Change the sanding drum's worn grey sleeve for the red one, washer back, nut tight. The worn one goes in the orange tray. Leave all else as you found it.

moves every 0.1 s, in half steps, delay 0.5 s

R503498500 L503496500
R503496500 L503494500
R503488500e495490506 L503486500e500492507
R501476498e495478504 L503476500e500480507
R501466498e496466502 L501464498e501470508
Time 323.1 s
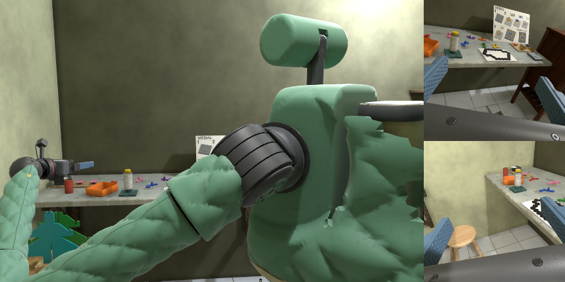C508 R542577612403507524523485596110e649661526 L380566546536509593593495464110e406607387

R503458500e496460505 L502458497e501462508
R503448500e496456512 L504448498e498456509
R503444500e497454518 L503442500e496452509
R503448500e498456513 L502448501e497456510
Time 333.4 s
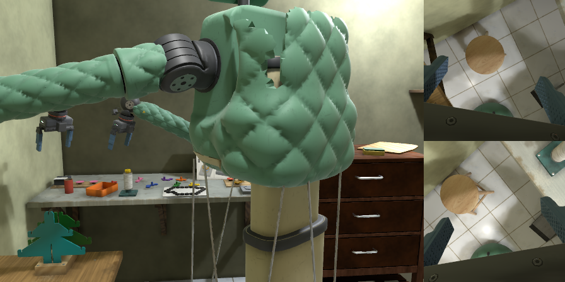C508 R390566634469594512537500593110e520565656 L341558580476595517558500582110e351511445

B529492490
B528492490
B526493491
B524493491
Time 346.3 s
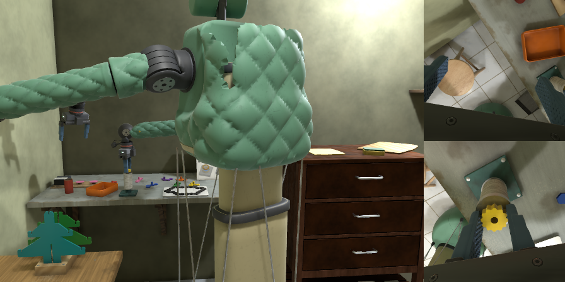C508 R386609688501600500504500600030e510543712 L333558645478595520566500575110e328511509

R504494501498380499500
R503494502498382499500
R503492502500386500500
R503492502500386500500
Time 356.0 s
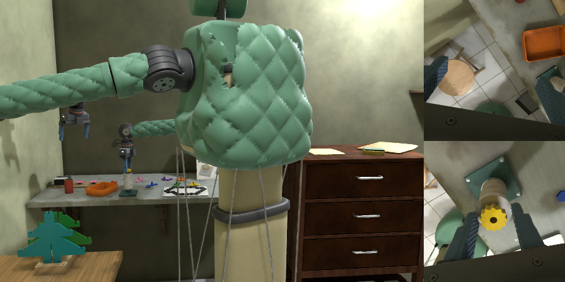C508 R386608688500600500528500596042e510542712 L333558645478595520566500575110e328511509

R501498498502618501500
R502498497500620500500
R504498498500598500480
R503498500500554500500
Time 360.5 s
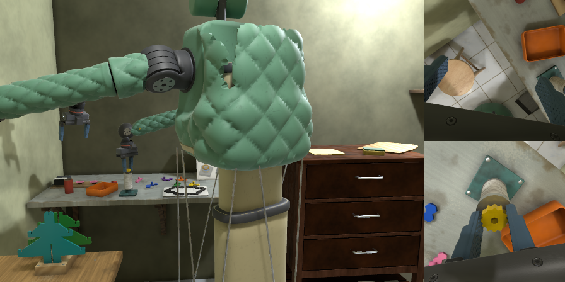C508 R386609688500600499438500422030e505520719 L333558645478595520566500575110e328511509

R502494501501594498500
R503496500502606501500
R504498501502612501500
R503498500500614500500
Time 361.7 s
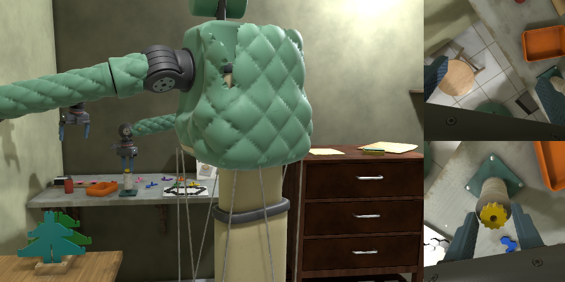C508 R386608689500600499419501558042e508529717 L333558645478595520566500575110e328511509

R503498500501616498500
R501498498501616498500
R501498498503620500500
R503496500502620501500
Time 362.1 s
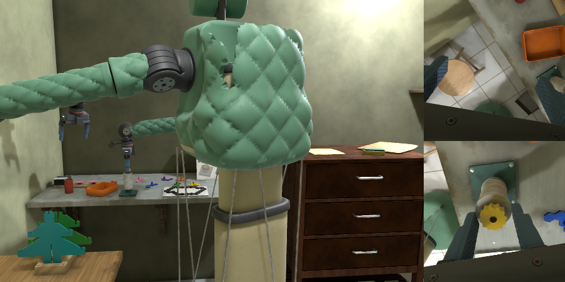C508 R386608688500600500491500600042e509536715 L333558645478595520566500575110e328511509

R504498498502616501500
R503498500500616500500e492550464
R503498500500616500500
R503498500501616498500
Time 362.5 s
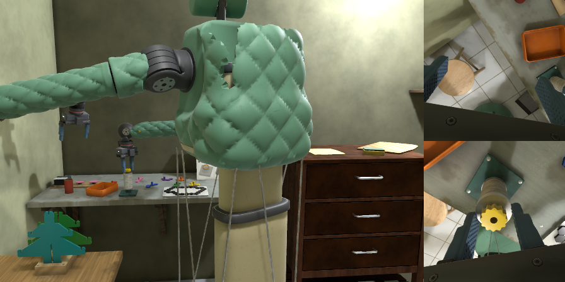C508 R386608688501600499569500572042e511544711 L333558645478595520566500575110e328511509

R502498497501612498480
R503498500500570500500
R503498500502526501500
hold
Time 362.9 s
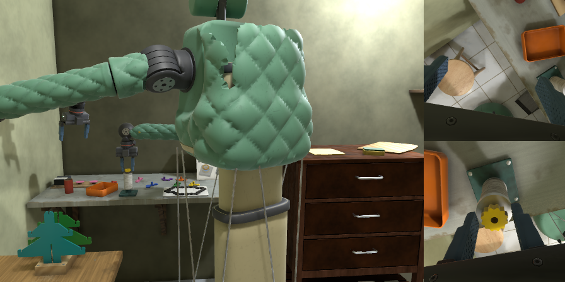C508 R386608688500600499600500496042e512554706 L333558645478595520566500575110e328511509

R503496500500492500500
R503496500500452500500
R503496500500408500500
R503496500500386500500
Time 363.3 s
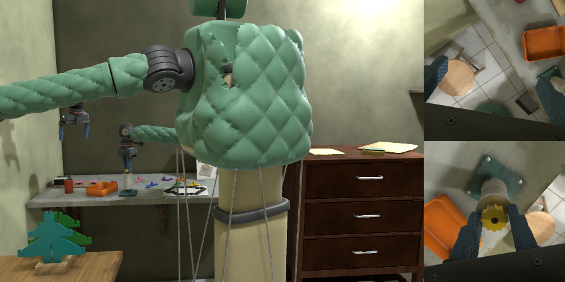C508 R386609688500600499578499437031e512563700 L333558645478595520566500575110e328511509

R503496500500380500500
R503496500500382500500
R503494500500384500500
R503494500500380500500e482460517
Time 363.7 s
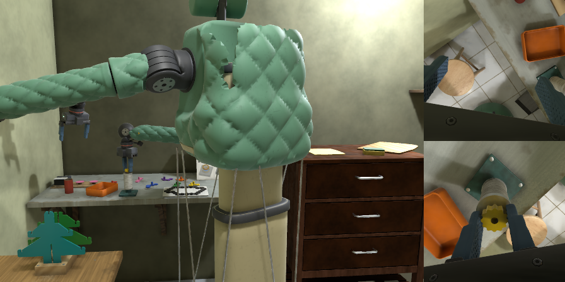C508 R386609688501600500589499455030e512561701 L334558645478595520566500575110e328511509

R503494500500382500500
R504494501500384500500
R504494501500382500500
R504494501500380500500
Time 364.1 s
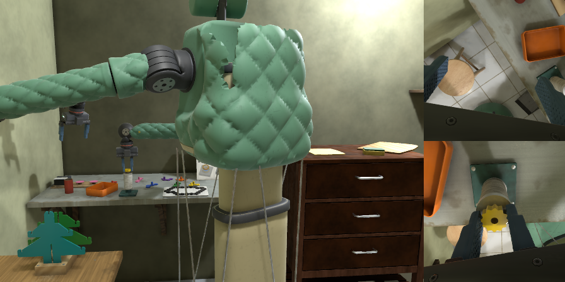C508 R386609688500600500592500539030e511551708 L333558645478595520566500575110e328511509

R504494501500380500500
R504494501500382500500
R504494501500384500500
R504492501500382500500
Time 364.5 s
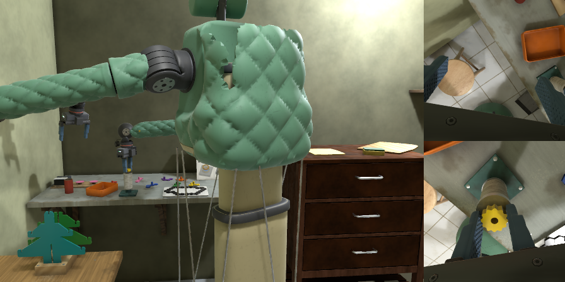C508 R386608688500600500532500595030e510542712 L333558645478595520566500575110e328511509

R504492501500384500500
R503492502498384499500
R503492502500386500500
R503492502500386500500
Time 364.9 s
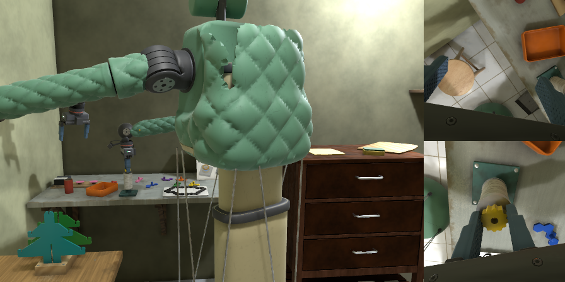C508 R386608688500600500448500585030e509534716 L333558645478595520566500575110e328511509

R503492502500390500500
R503492502500388500500e481484496
R503492502500390500500
R503492502500422500500
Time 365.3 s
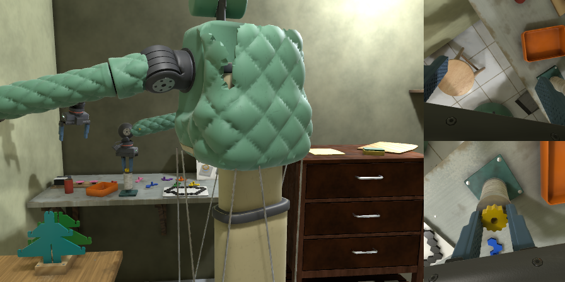C508 R386608688500600500402500518030e507526718 L333558645478595520566500575110e328511509

R503492502500466500500
hold
hold
R502492501500500500512
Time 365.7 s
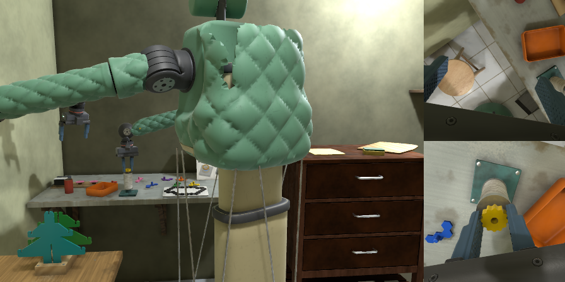C508 R386608688500600499420500440030e506521719 L333558645478595520566500575110e328511509

hold
hold
hold
R503496500500514500500
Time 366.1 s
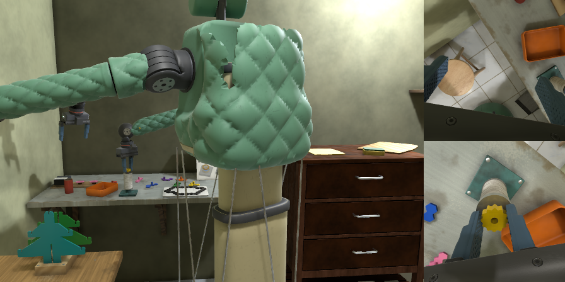C508 R386608688500600499437500422030e505519720 L333558645478595520566500575110e328511509

R503496500500554500500
R503498500500590500500
R503498500501604498500
R503498500501608498500
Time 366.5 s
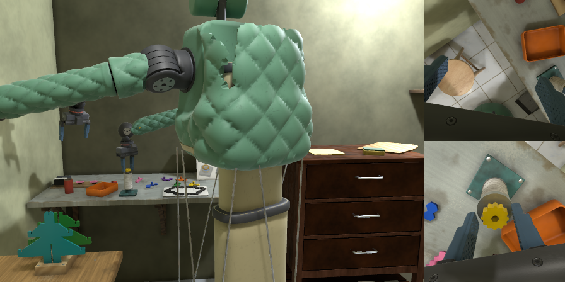C508 R386608688500600499437500422042e505519720 L334558645478595520566500575110e328511509

R504498498502606501500
R504498498502606501500
R503498500500606500500
R503498500500608500500
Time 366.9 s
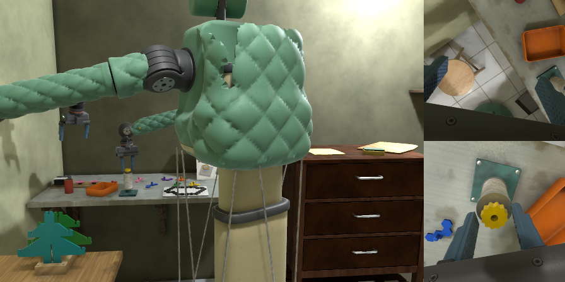C508 R386608688500600499410500457042e506521719 L333558645478595520566500575110e328511509

R503498500502608501500e496540482
R504498498502608501500
R504498498500608500500
R503496500500606500500
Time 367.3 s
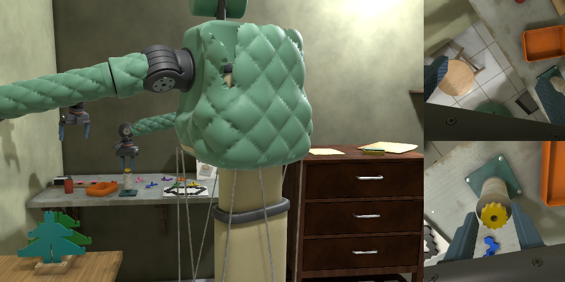C508 R386608688501600500406501533042e507526718 L333558645478595520566500575110e328511509

R501498498500606500500
R501498498500608500500
R503498500500608500500
R503498500501594498480
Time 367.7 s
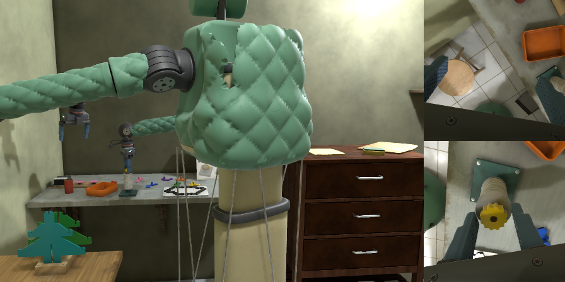C508 R386608688500600500457500590042e509533716 L333558645478595520566500575110e328511509

R503498500503556500500
hold
hold
R504496501
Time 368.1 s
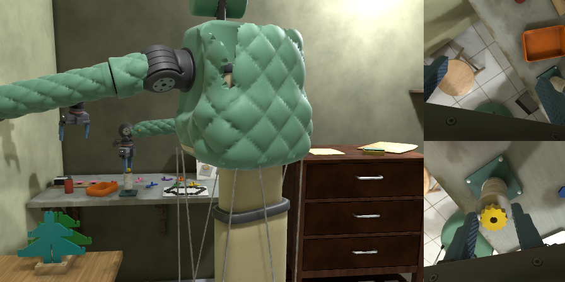C508 R386608688500600499533501594042e510540713 L333558645478595520566500575110e328511509

hold
R504496501500486500500
R504496501500448500500
R504496501500410500500
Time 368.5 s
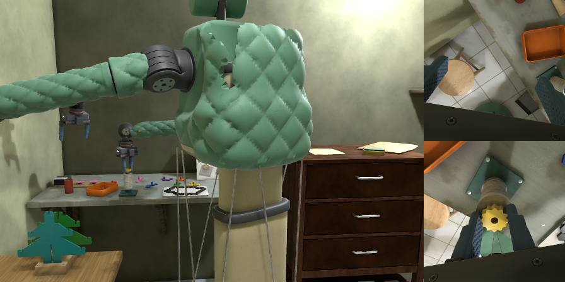C508 R386608688500600500563500578030e511544711 L333558645478595520566500575110e328511509

R504494501500396500500
R504494501500392500500
R504494501500390500500e482474504
R504494501500390500500
R504494501498392499500
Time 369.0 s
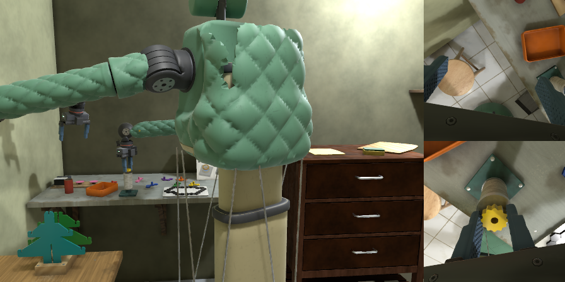C508 R386608688500600500542500591030e510542712 L333558645478595520566500575110e328511509

R504494501498390499500
R504494501498390499500
R503494502500388500500
R503494502500390500500
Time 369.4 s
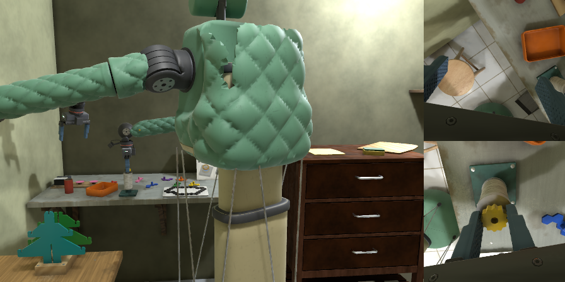C508 R386608688500600500467500594030e509535715 L333558645478595520566500575110e328511509

R503496502500390500500
R503494502500390500500
R503494502500394500500
R503494502500392500500
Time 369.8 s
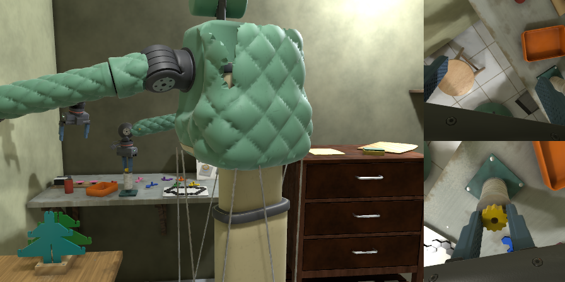C508 R386608688500600500410500543030e507529717 L333558645478595520566500575110e328511509

R503496502502404501500
R504496501502442501500
R502496501
hold
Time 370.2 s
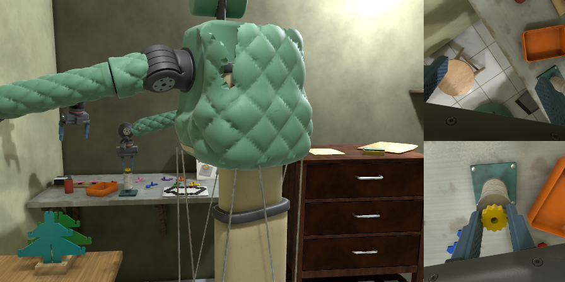C508 R386608688500600499406500466030e506522719 L333558645478595520566500575110e328511509

R502496501500500500500
R503492500
R503474502
R508458506502500501500
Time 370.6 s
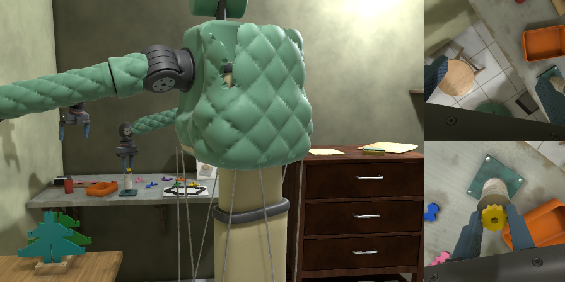C508 R386607688500600500437500423030e505518720 L333558645478595520566500575110e328511509

R524450518502500504500
R544458531505500506500 L509500502500500500460
R563468550508500509500 L520508513500504500460
R574482561510500510500 L538522526500508500460
